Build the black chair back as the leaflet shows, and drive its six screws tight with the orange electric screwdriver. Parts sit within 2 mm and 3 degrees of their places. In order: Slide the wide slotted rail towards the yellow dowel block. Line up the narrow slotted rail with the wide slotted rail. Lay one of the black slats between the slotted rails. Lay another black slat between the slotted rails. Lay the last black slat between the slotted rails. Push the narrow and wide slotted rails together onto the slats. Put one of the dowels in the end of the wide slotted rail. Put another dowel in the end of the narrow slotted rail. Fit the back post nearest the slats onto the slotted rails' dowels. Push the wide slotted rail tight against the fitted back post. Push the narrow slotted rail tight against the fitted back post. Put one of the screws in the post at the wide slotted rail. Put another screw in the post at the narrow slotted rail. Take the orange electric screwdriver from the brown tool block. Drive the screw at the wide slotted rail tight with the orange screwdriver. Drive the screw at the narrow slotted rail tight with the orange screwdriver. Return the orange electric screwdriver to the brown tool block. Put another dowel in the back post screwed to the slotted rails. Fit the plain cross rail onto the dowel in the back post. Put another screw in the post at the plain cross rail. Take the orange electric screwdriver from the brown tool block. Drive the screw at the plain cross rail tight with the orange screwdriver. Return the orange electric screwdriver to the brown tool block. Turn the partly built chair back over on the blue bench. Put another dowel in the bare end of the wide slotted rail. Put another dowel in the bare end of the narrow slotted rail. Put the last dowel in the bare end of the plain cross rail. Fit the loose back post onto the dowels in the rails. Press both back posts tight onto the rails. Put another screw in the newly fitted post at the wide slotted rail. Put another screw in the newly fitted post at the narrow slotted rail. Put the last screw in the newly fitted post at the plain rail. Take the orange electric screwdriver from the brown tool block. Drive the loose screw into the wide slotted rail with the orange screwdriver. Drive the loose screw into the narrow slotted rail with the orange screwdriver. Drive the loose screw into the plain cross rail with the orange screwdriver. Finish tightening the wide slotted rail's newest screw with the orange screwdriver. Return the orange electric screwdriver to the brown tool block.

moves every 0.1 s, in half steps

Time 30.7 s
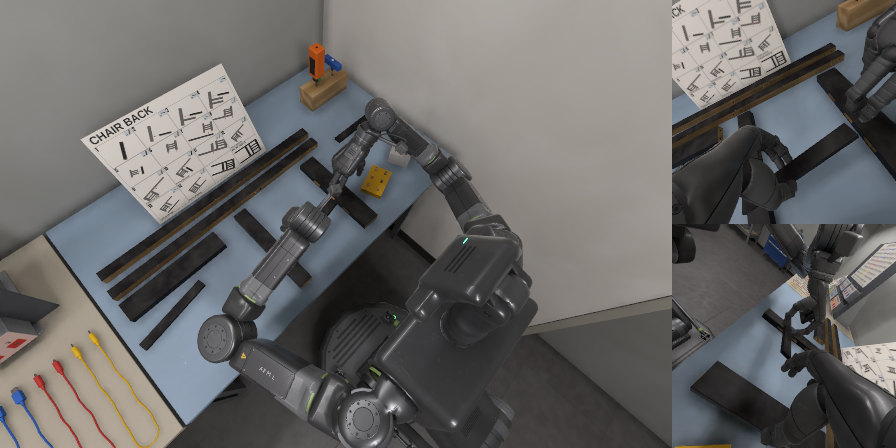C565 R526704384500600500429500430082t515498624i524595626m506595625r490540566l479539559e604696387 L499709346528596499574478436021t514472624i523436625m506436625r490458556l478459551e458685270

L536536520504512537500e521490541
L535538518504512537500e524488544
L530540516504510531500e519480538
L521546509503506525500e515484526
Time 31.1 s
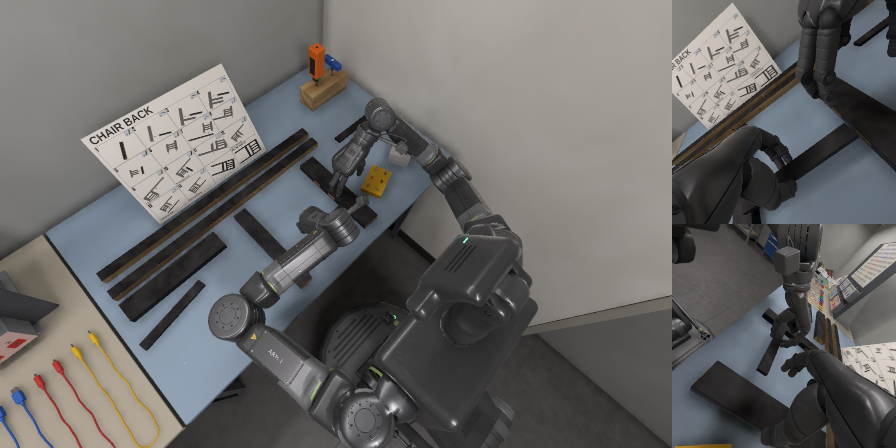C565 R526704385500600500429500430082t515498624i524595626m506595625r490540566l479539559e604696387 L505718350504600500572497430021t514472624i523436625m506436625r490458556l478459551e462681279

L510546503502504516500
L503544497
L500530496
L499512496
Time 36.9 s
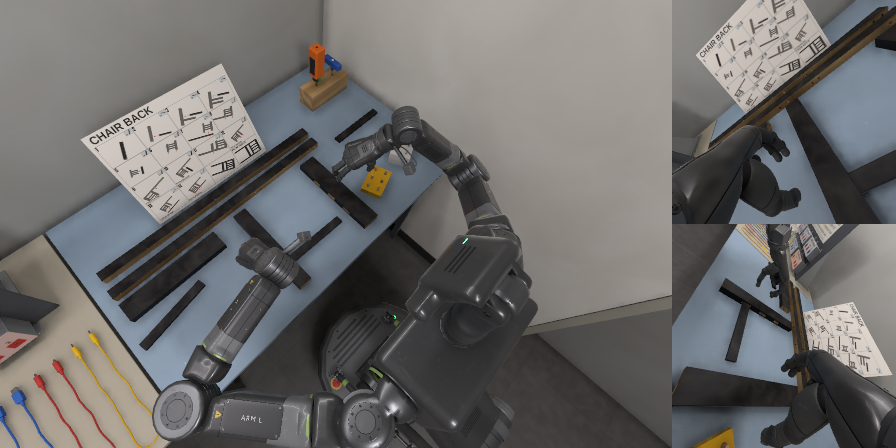C565 R530696388494598520405501469082t515498624i524595626m506595625r490540566l479539559e616694387 L466716325499600501574501433046t515484625i523422625m506423625r490460566l479461559e446675238

R508486503508520503500 L407496438500494500500
R504490500505514502500 L405498441500494500500
R503492501503510503500 L405498441500494500500e509482421
R503494501503506501500 L405498439500492500500
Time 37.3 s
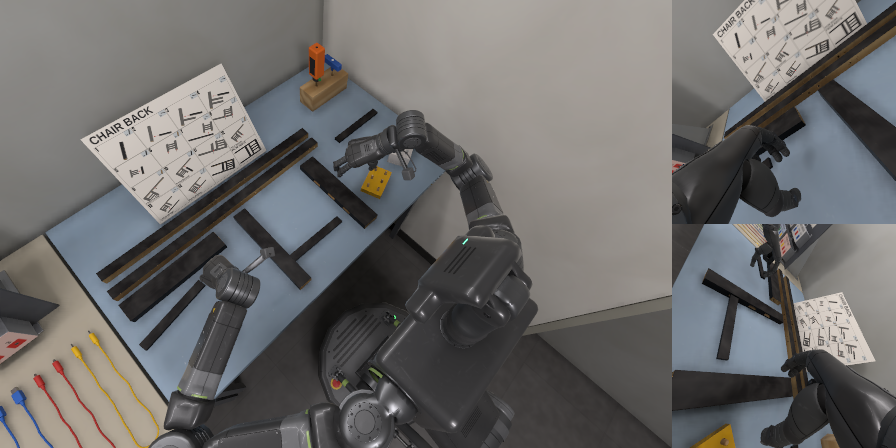C565 R531694389495597525402499482082t515498624i524595626m506595625r490540566l479539559e618693387 L443716311500600500578500437046t515484625i523422625m506423625r490460566l479461559e447673219

L405496439500492500500
L407496438500494500500
L405496439501494502500
L405496441501494502500
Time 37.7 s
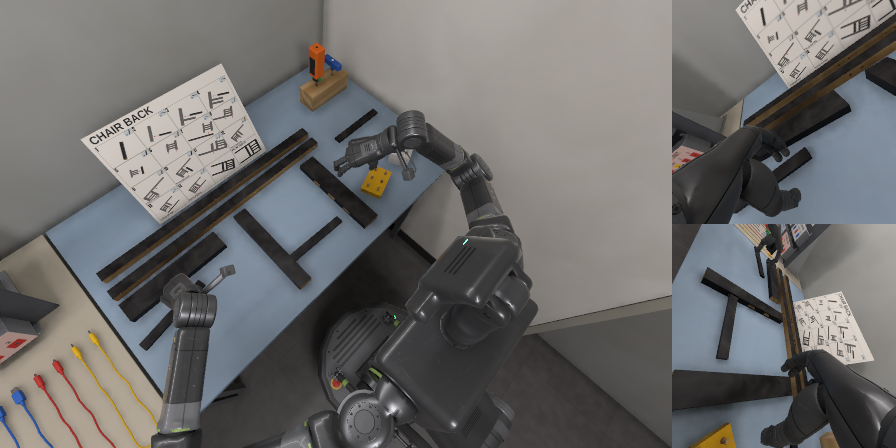C565 R531693389495597526402500482082t515498624i524595626m506595625r490540566l479539559e618693388 L425716300500600500580500440046t515484625i523422625m506423625r490460566l479461559e450671206

L408498442500494500500
L422496449500494500500
L444496462
L467498477501498502500
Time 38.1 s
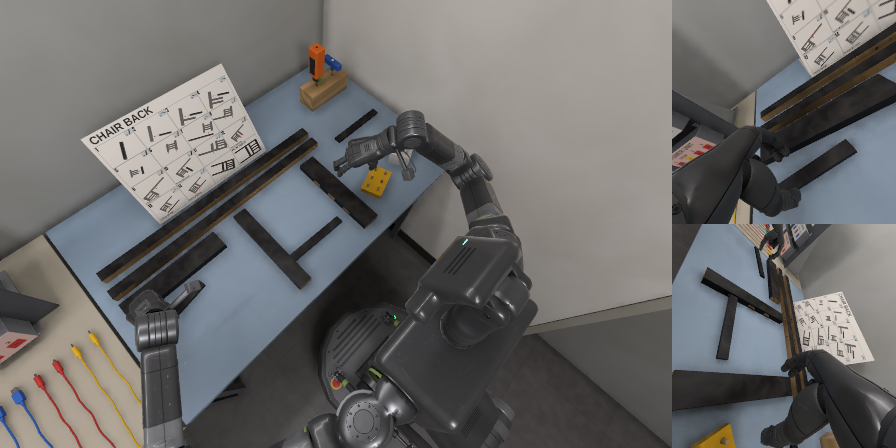C565 R531693389495597526402500482082t515498624i524595626m506595625r490540566l479539559e618693388 L407715289500600500582500443046t515484625i523422625m506423625r490460566l479461559e452670200

L487498490
hold
hold
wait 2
R502500499 L503496501
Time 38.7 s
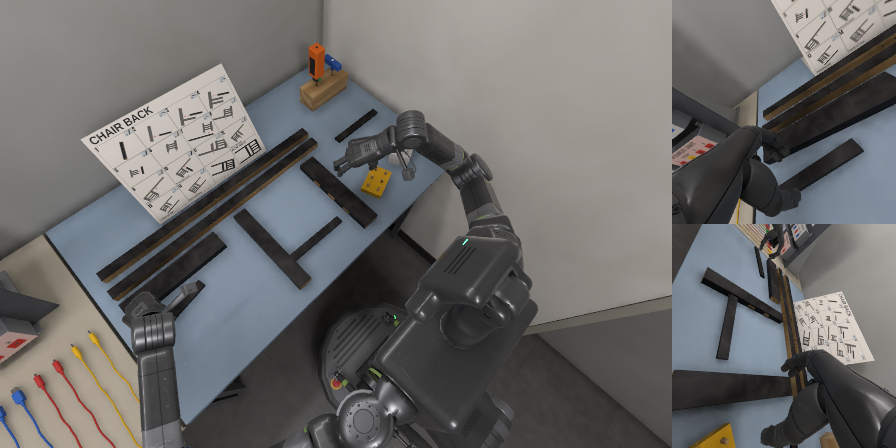C565 R531693389495597526402500482082t515498624i524595626m506595625r490540566l479539559e618693388 L407715289500600500582501443046t515484625i523422625m506423625r490460566l479461559e453670199

hold
R504500500 L503498501
hold
hold
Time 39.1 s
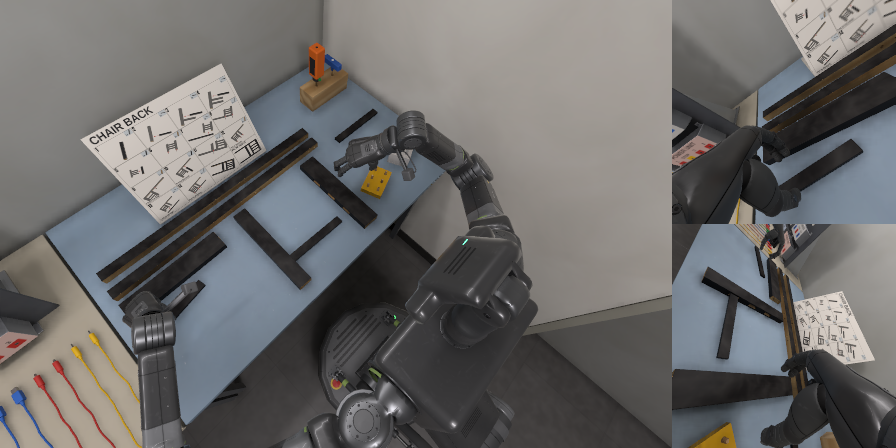C565 R531694389495597526402500482082t515498624i524595626m506595625r490540566l479539559e618693387 L407715289499600500582501443046t515484625i523422625m506423625r490460566l479461559e453670199

L504516499
L504534499e500500500
L504546499
L502544499
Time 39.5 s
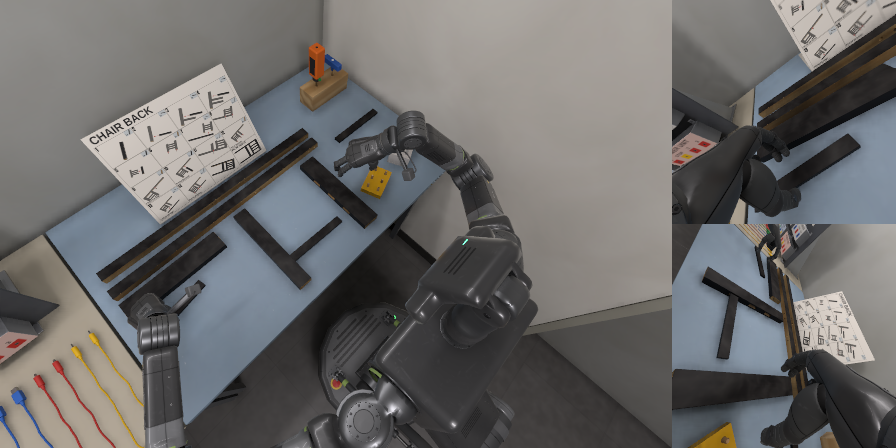C565 R531694389495597526402500482082t515498624i524595626m506595625r490540566l479539559e618693387 L407721289499600500582501443046t515484625i523422625m506423625r490460566l479461559e453671199

L502540499
L502524499
L502510499
hold
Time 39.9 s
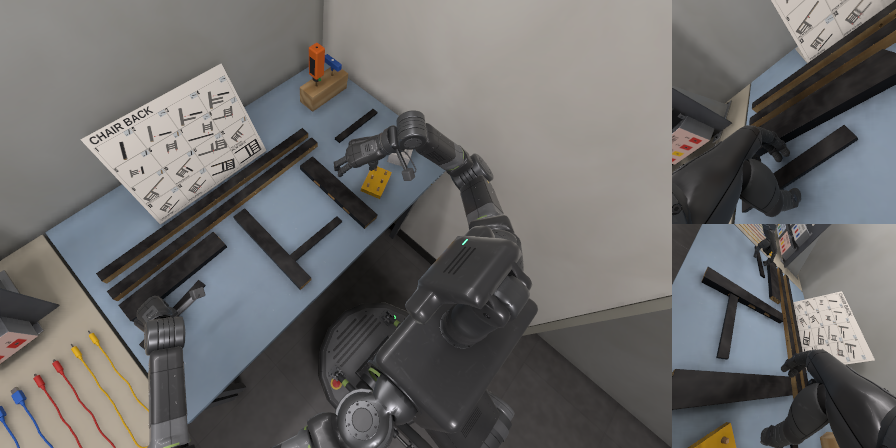C565 R531694389495597526402500482082t515498624i524595626m506595625r490540566l479539559e618693387 L407728289499600500582501443046t515484625i523422625m506423625r490460566l479461559e453672200

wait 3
L502500499
hold
L502500499
Lt500494500i500505500m500505500
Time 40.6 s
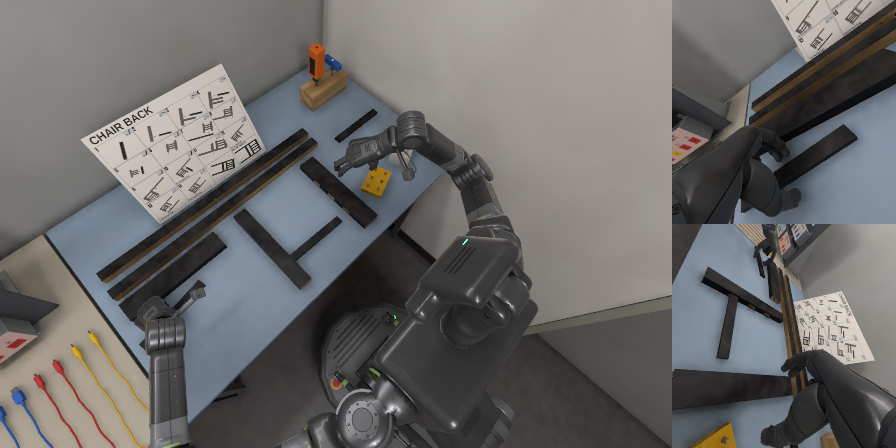C565 R531694389495597526402500482082t515498624i524595626m506595625r490540566l479539559e618693387 L407728289499600500582501443046t515484625i523423625m506423625r490460566l479461559e453672200

L502500499
hold
Lt500494500i500505500m500505500
hold
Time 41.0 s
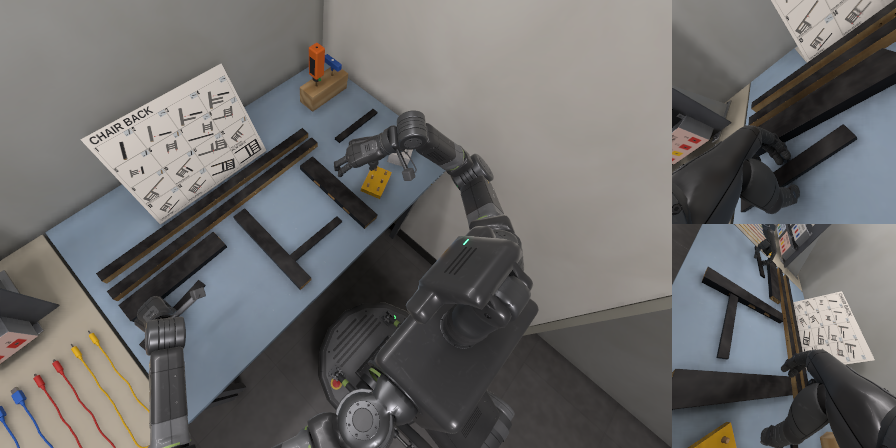C565 R531694389495597526402500482082t515498624i524595626m506595625r490540566l479539559e618693387 L407728289500600500582501443034t515478625i523429625m506429625r490460566l479461559e453672200

Lt500495499i500505500m500505500
Lt500494499i500505500m500505500
Li500505500m500505500
Lt500496500i500505500m500505500
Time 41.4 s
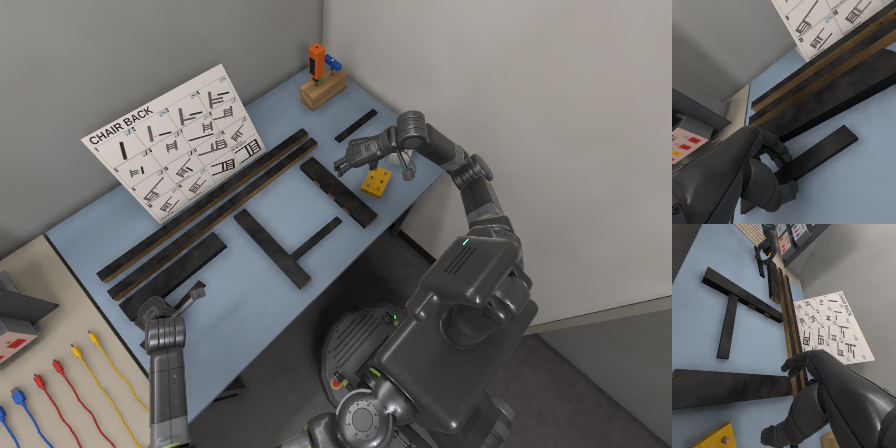C565 R531694389495597526402500482082t515498624i524595626m506595625r490540566l479539559e618693387 L407728289500600500582501443025t515474624i523434625m506434625r490460566l479461559e453673200

L502498499t500501500i500505500m500505500
Lt500499500i500501500m500501500
Lt500493499i500502499m500502499r500500499l500500499
L502500499t501487497i499503498m500503498r500500497l501500497
Lt501485496i499504498m500505497
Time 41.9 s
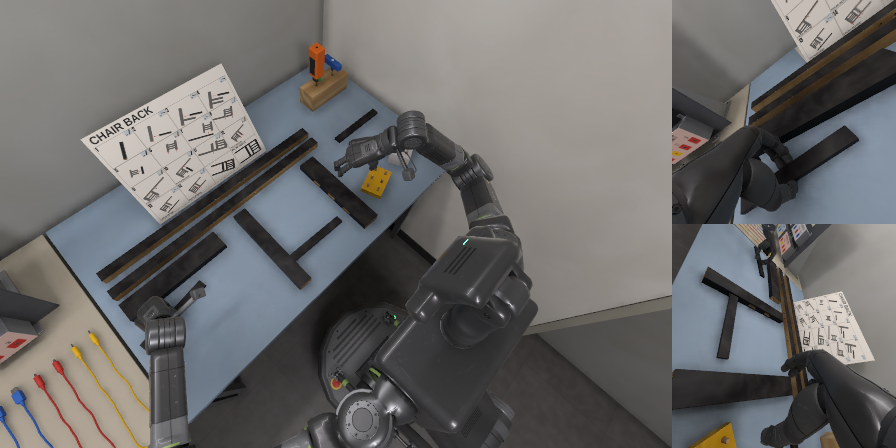C565 R531694389495597526402500482082t515498624i524595626m506595625r490540566l479539559e618693387 L407728289500600500582501443022t515473624i523436625m507436625r490460564l479461558e453673200

Li499506499m499507498r500500497
Lr500500497l501500498
Lt501488497i500507498l500500498
Lr500500497l500500498
Lr500500497l500500498
